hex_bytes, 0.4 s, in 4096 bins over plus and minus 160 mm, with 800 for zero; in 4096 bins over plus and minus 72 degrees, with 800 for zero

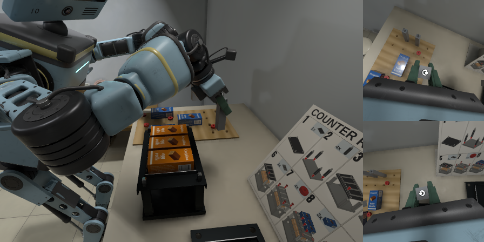R 121 242 512, 54 82 16, 27 0 -96, 21. L 56 243 747, 55 82 15, 27 0 -96, 21. Base. Camera 1307, -1 48 88, 100 2 0

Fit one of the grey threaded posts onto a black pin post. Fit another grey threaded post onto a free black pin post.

800800800800800800FEF800800800800800800FFF7657527A2
